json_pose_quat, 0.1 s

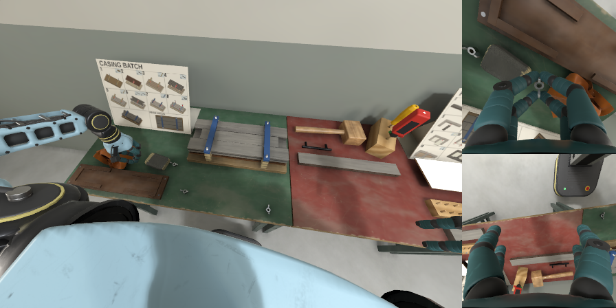R 244 -401 291, 0 0 -100, 0 100 0, 112, tips 19 -66 131, 19 66 131, -19 66 131, -19 -66 131. L 319 492 76, 1 0 -100, -57 82 0, 0, tips 18 8 130, 19 -7 131, -19 -7 131, -19 7 131. Base. Head 16 58. Camera 117 19 619, 51 15 -85, 27 -96 0
{"right": {"position": [0.244, -0.401, 0.291], "rotation": [0.000, 0.000, -1.000, -0.001], "gripper": 0.112, "thumb": [0.019, -0.066, 0.131], "index": [0.019, 0.066, 0.131], "middle": [-0.019, 0.066, 0.131], "ring": [-0.019, -0.066, 0.131]}, "left": {"position": [0.319, 0.492, 0.076], "rotation": [0.004, -0.296, 0.955, 0.001], "gripper": 0.000, "thumb": [0.018, 0.008, 0.130], "index": [0.019, -0.007, 0.131], "middle": [-0.019, -0.007, 0.131], "ring": [-0.019, 0.007, 0.131]}, "base": [0.000, 0.000, 0.000], "head": [0.278, 1.013]}

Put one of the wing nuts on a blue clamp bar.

{"right": {"position": [0.245, -0.401, 0.291]}, "left": {"position": [0.318, 0.492, 0.120], "rotation": [0.001, -0.296, 0.955, 0.000], "thumb": [0.019, -0.001, 0.126], "index": [0.019, 0.008, 0.123], "middle": [-0.019, 0.009, 0.123], "ring": [-0.019, -0.009, 0.123]}}
